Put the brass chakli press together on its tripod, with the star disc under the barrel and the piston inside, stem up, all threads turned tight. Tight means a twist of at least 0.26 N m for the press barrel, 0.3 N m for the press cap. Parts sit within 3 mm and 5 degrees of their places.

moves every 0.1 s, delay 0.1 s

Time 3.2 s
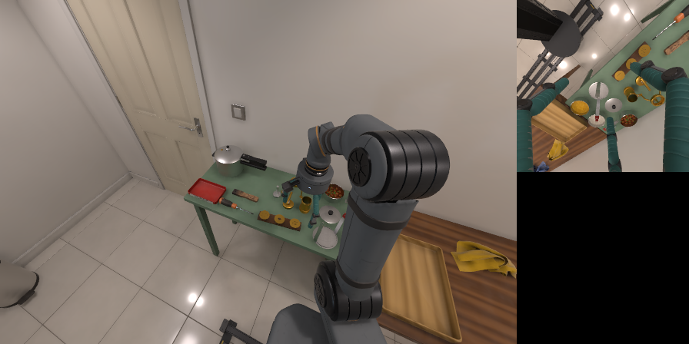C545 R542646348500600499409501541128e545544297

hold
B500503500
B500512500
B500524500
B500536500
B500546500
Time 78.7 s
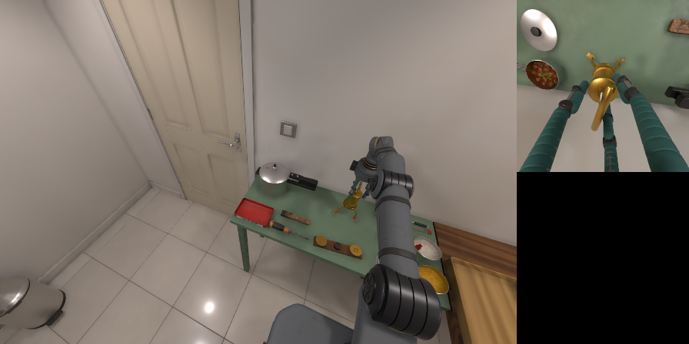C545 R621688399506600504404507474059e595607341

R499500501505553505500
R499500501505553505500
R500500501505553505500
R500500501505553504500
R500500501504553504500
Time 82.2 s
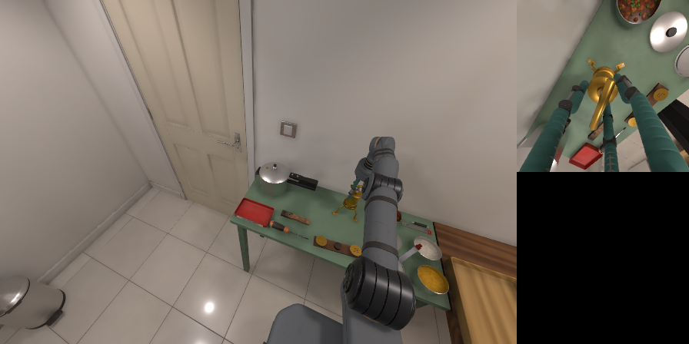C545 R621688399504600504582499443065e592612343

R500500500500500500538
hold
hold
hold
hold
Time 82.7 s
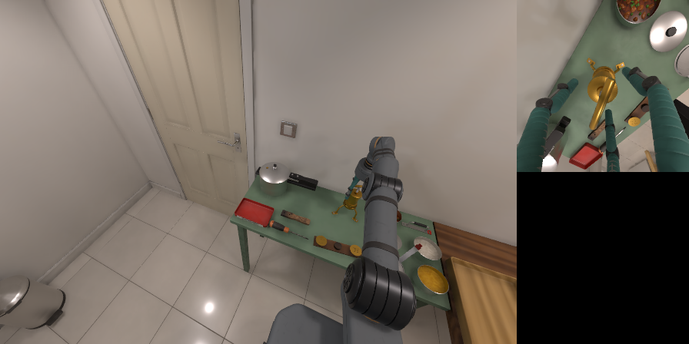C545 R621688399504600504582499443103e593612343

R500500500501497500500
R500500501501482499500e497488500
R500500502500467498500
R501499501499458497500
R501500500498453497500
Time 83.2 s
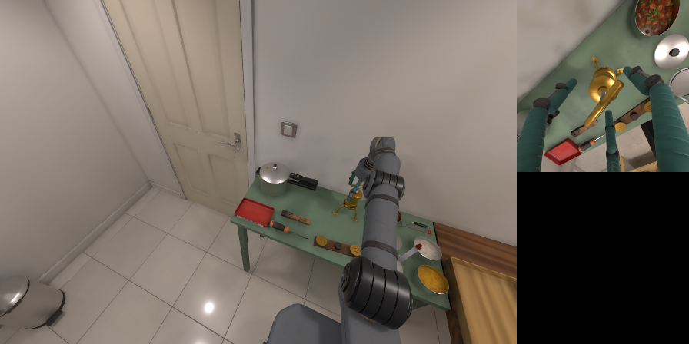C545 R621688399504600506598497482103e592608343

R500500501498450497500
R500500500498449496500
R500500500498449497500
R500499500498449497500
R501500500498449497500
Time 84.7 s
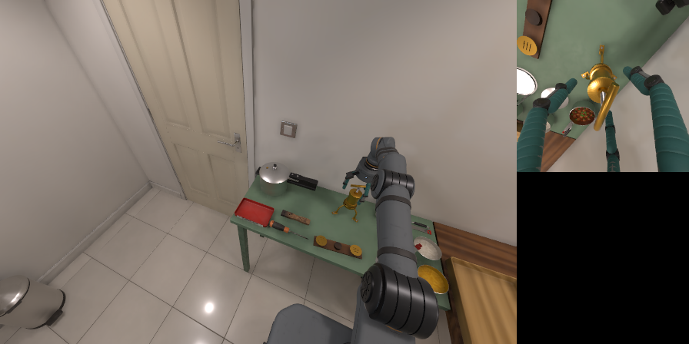C545 R621688400504600506409501542103e597607341

R500500499498449496500
R500500499498449497500
R500500500498449497500
R500500500498460497500
R500500500499482499500
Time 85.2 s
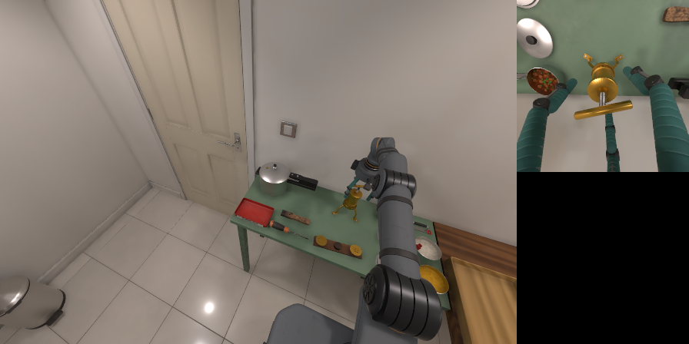C545 R621688399504600506411506454103e597606341

R500500500500496500500
hold
R500500500500501500460
R500500499500501500460
R499500500500500500460
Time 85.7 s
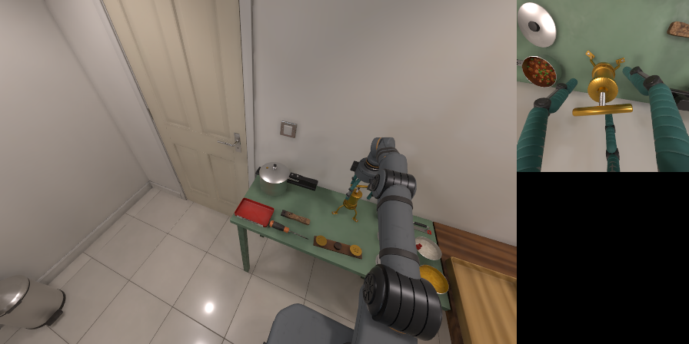C545 R621688399504600506413506451095e597605341

R500500500500500500460
R500500500499500500460
R500500500
R499500500500500500500
hold
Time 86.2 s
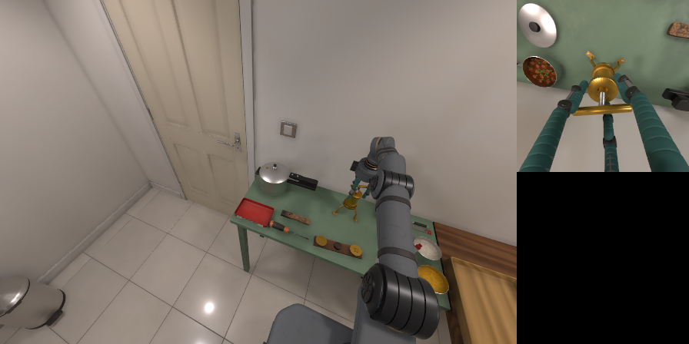C545 R622688399504600505413506451059e597606341

hold
hold
hold
hold
R499500500501512501500
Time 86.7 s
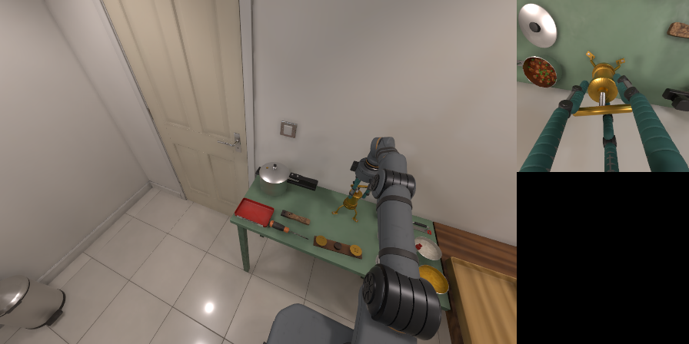C545 R621688399504600505413506451058e597606341

R499500500502532502500
R499500500502546504500
R500500500504551505500e505504499
R499500501505552505500
R500500501505552505500
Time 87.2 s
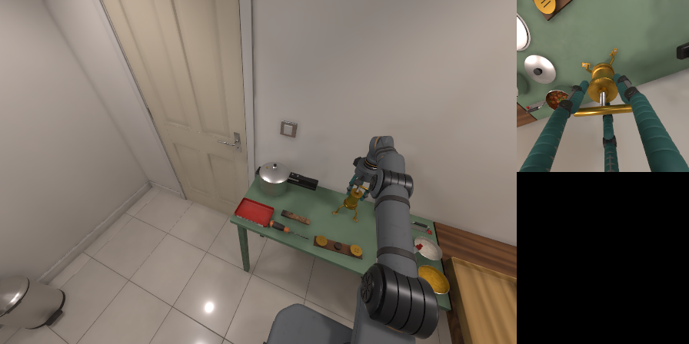C545 R621687399505600504404504527059e596606341

R500500501504552505500
R500500501504552504500
R500501501504552504500
R500501501504552504500
R500501501504552505500
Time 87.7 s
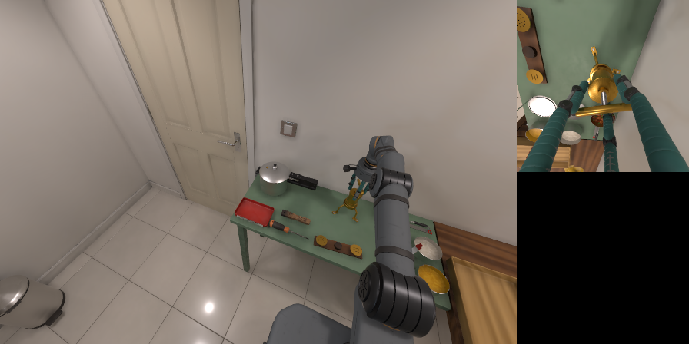C545 R621687399506600504467498594059e595606342

R500501501505552505500
R500501501505552505500
R500501501504552504500
R500500501504553504500
R500500501504552505500e502497498
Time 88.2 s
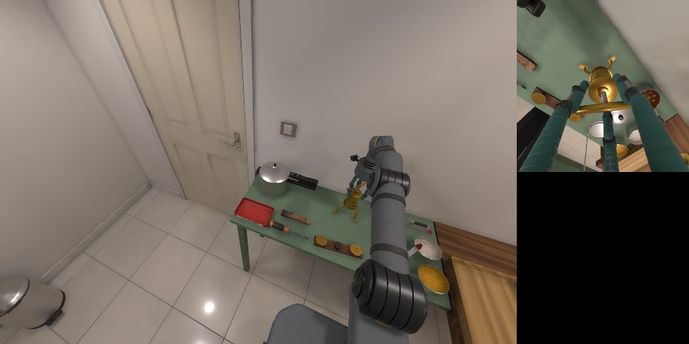C545 R621687399506600504551494586059e594606342

R500500500505552505500
R500500500506552505500
R500500500507553506500
R500500500508553506500
R500500501507552505500
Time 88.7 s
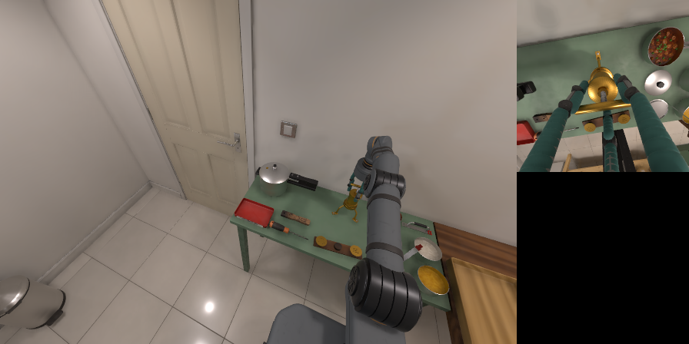C545 R621689399505600504600495497059e593608342

R500500501504552504500
R500500501505540503500
R500500501504520502500
hold
hold
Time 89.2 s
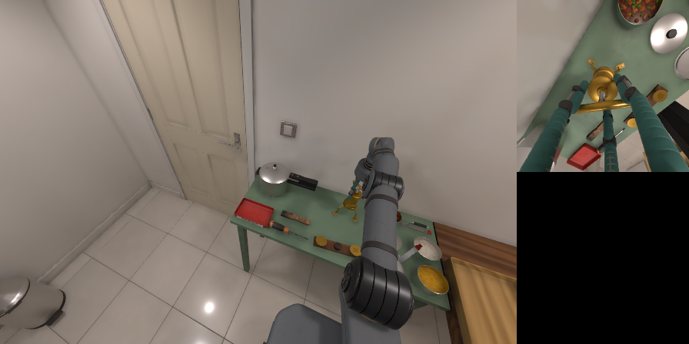C545 R621689399504600504583499445059e592610342

R500499499500500500500
hold
hold
hold
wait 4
R500499499500500500540
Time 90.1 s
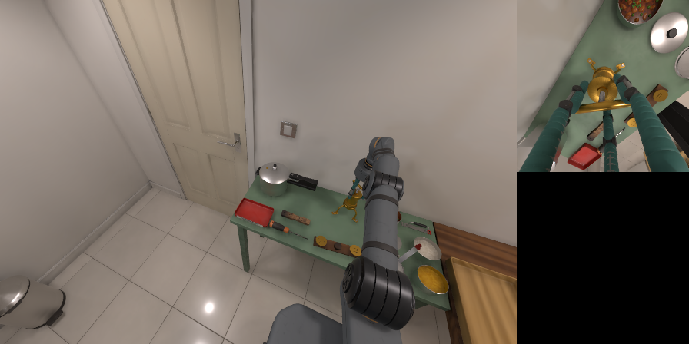C545 R621689399504600504583499445058e592610343

R500499499500500500540
R500499499500500500540
R500500500500500500540
hold
hold
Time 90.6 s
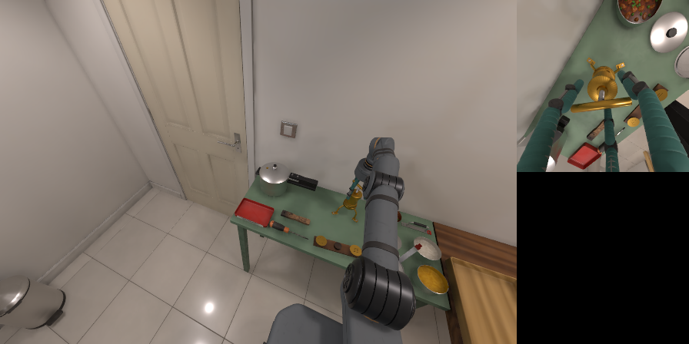C545 R621689399504600504583499445087e592610343

hold
hold
hold
R500500501501488499500
R501500502500467498500
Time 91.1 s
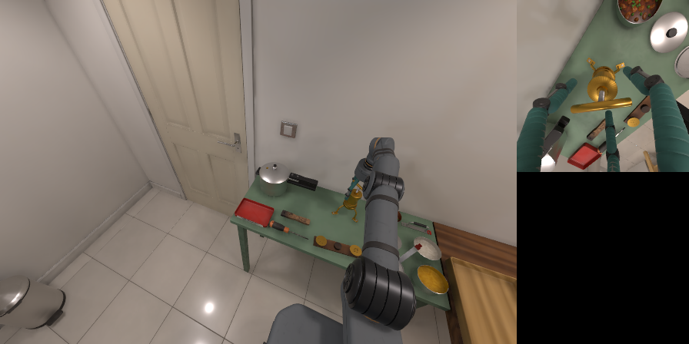C545 R621689399504600505587499450103e592609343

R500499501499453497500
R502499500498448497500
R501500500498446497500
R500500500498445496500
R499500500498445496500
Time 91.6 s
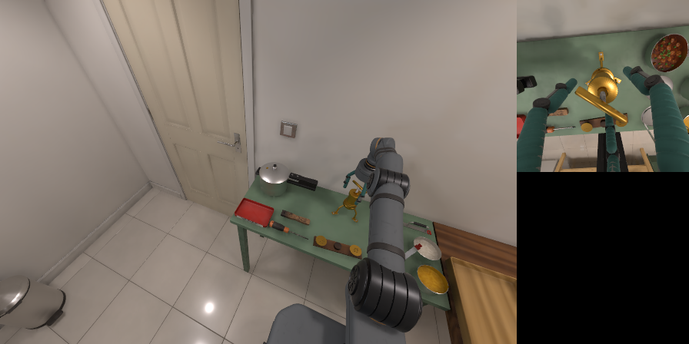C545 R621689399504600506594495534103e594606342

R499500501498446496500
R500500500498446497500
R501500500498445497500
R501500500498445497500
R499500500498445496500
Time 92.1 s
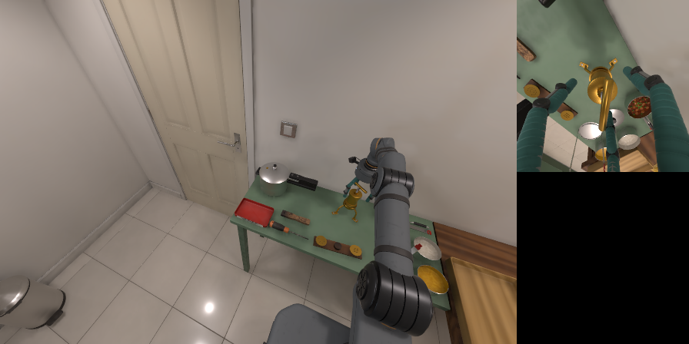C545 R621689399504600506518493598103e595605342

R500500499497445496500
R500500500497445497500
R500501500498446497500
R500500500498446496500
R500499499498446496500
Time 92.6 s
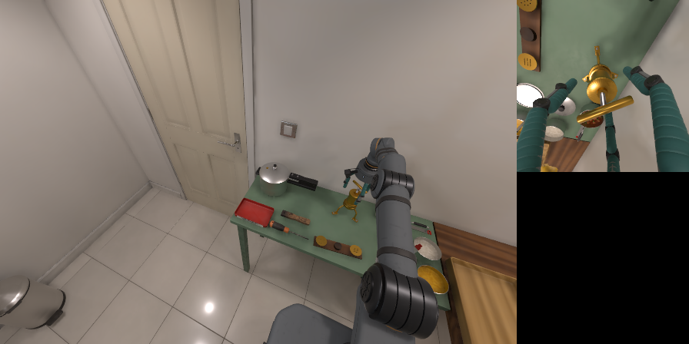C545 R621689399504600506418500558103e596606341

R500499500498445497500
R500500500497445497500
R500501500497445496500
R499501499498456497500
R500500499499478499500
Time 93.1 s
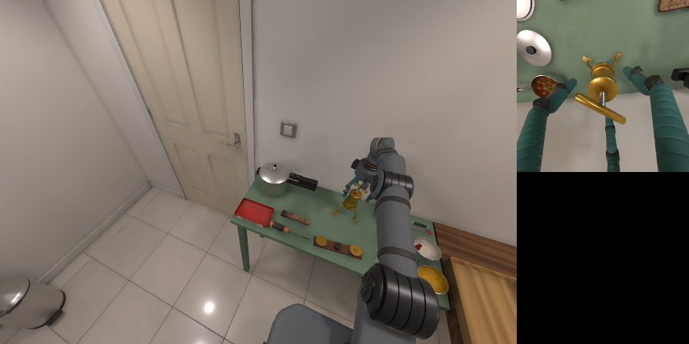C545 R621689399504600506407506464103e597607341

R501500499500494500500
R500500500
R499500500500501500460
R500500500500501500460
R500500500500500500460
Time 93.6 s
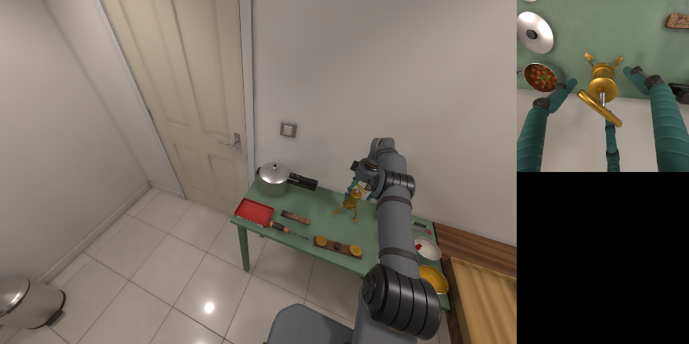C545 R621689399504600506409506459099e597607341

R500500500500500500460
R500500500500500500460
R500500500500500500465
hold
hold
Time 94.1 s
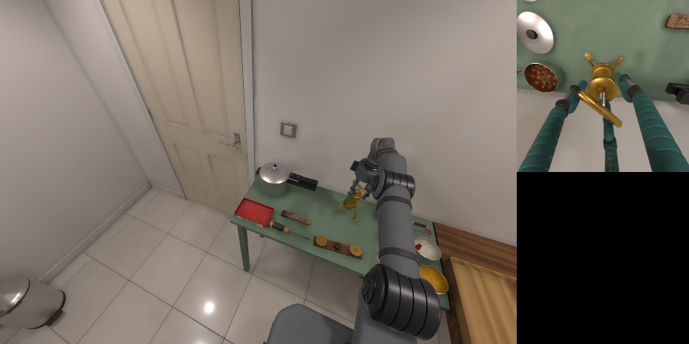C545 R621689399504600506409506459061e597607341

hold
hold
hold
hold
R500500500500509500500
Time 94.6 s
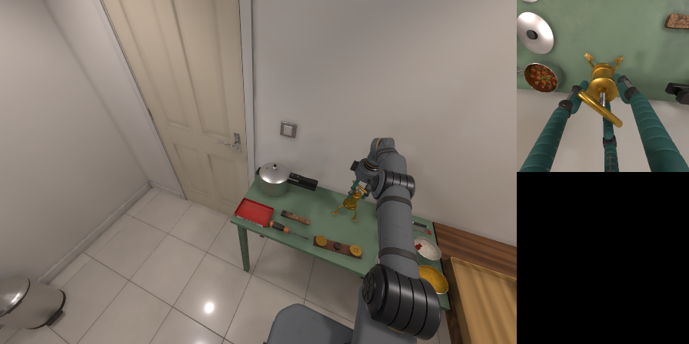C545 R621689399504600506409506459058e597607341

R500500500501529502500
R500500500502545503500e502502500
R500500500503550504500
R500500500504550505500
R500500500505551505500
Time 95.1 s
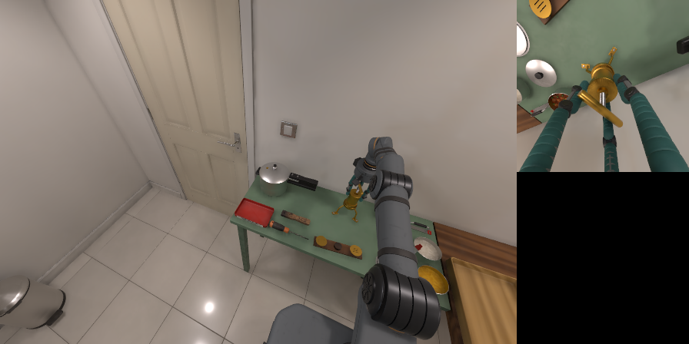C545 R621689399505600504405503532059e596607341

R500500500504551504500
R500500500503550504500
R500500500503551504500
R500501500503551504500
R500501500503550504500
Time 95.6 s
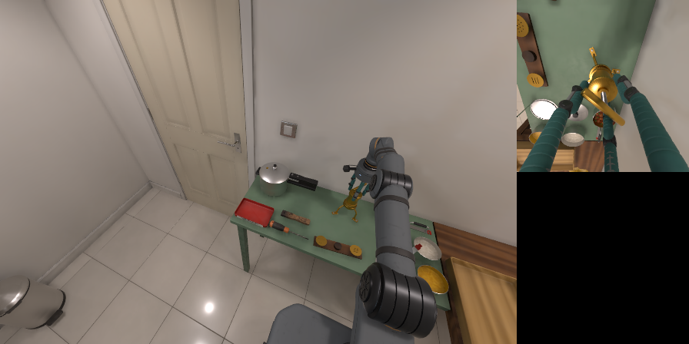C545 R621689399505600505463498593059e596607341

R500501500504550504500
R500501500504551504500
R500501500504551504500
R500500501503550504500
R500500501503550504500
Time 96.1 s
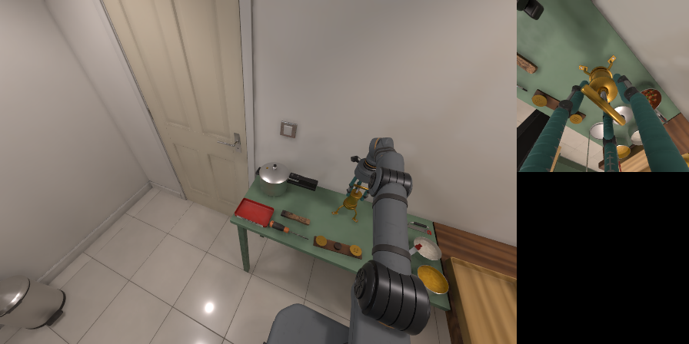C545 R621689399505600505553493584059e595605342

R500500501503545504500
R500500501503533503500
R500500501503522502500
R500500501503519502500
R500500501503519502500
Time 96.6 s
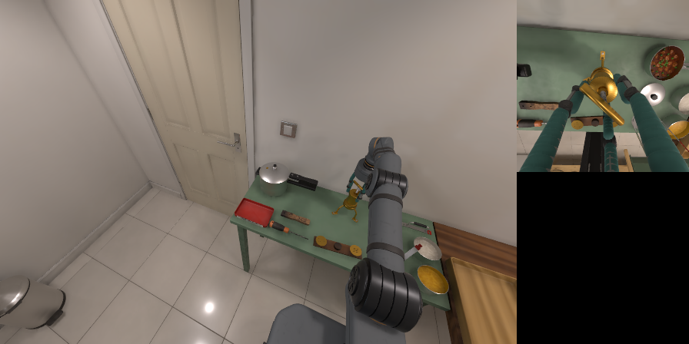C545 R621689399505600504595494532059e593607342

R500500501503519502500
R500500501503517502500e502496500
R500500501502512502500
R500499499500496500500
hold
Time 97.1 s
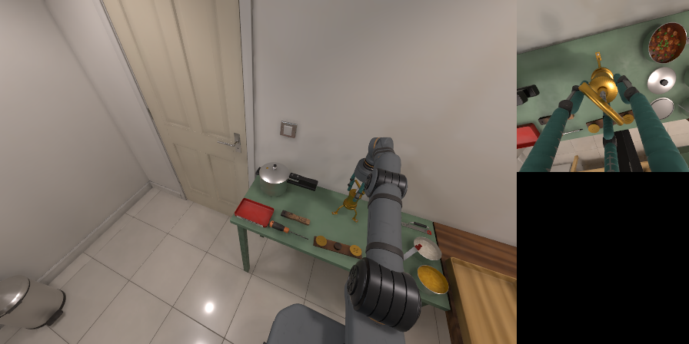C545 R621689399505600504599494511058e593607343

hold
hold
hold
R500499499500502500500
R500499499500506500500
R500499499500506500500
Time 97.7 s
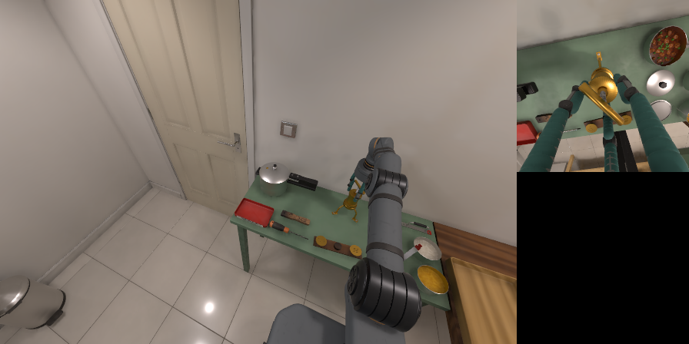C545 R621689399505600504599494514058e593607343

hold
hold
R500499499500502500518
hold
hold
hold
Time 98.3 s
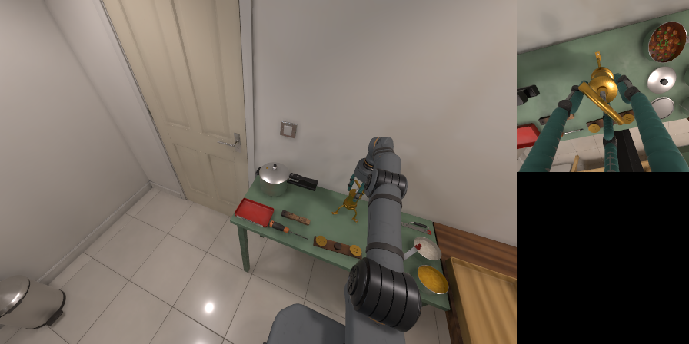C545 R621689399505600504599494509066e593608343

hold
hold
R500493500500500500506
R500479500
R500464500501500500518
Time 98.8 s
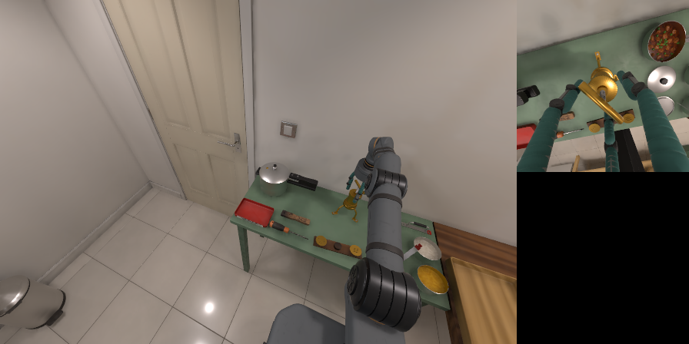C545 R621688399505600504599494509077e593607343

R499454500
R496458494500500500519
R494470485e487455490
R491479478e483453486
R489482476499500500508
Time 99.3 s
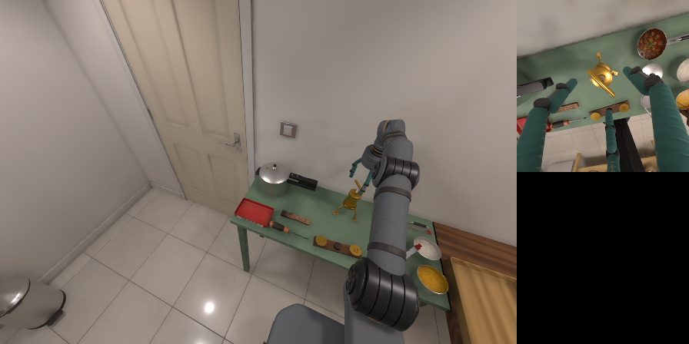C545 R620668397505600505599494509106e590591340

R488484472
R488487467499500500506
R489492472
R493496485
R498500495
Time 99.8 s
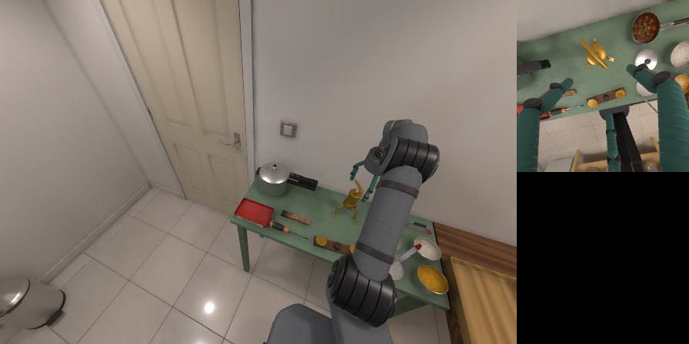C545 R614660382506600506599494509116e582570329

hold
R501501500
hold
hold
hold
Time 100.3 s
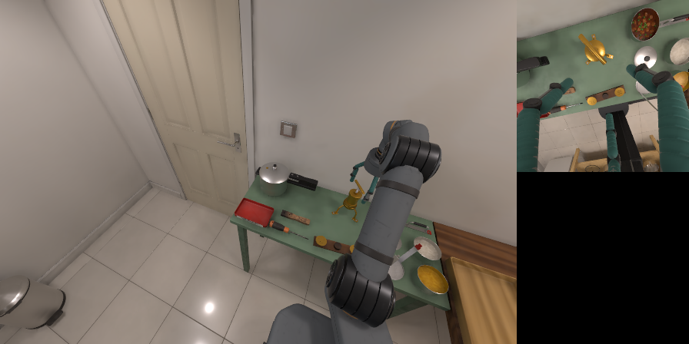C545 R614660381505600505599494509115e581569329

hold
R500500500
hold
hold
hold
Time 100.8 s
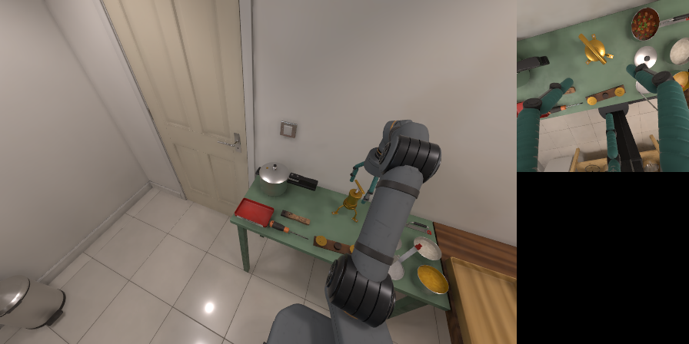C545 R614660381505600505599494509116e581569329

hold
hold
hold
hold
hold
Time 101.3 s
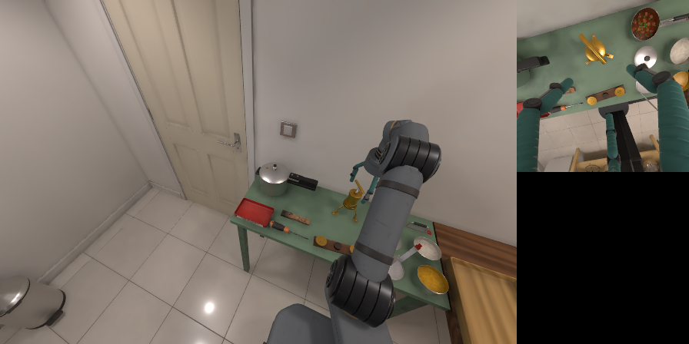C545 R614660381505600505599494509115e581569329

hold
hold
hold
hold
hold
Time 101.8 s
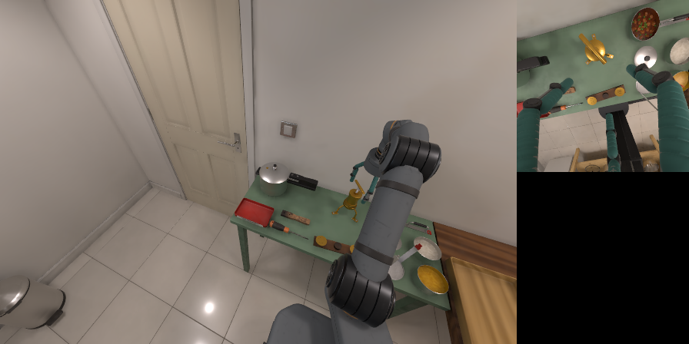C545 R614660381505600505599494509115e581569328

done
